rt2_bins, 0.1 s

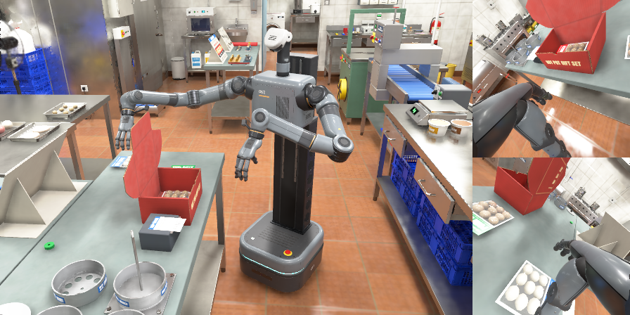R 565 -569 116, 0 0 -100, 86 51 0, 96, tips 17 -31 113, 31 122 113, 6 124 114, -20 123 110. L 502 94 130, -17 -1 -99, -98 4 17, 96, tips 17 13 122, 29 -106 123, 6 -107 125, -18 -107 121. Base. Camera 1661 886 852, -73 -53 -43, -58 81 -2

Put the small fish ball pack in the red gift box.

0 128 128 122 128 128 128 0 128 128 128 128 128 128 128 128 128 128 128 128 128 128 128 128 128 128 0 128 128 128 128 128 128 128 128 128 128 128 128 128 128 128
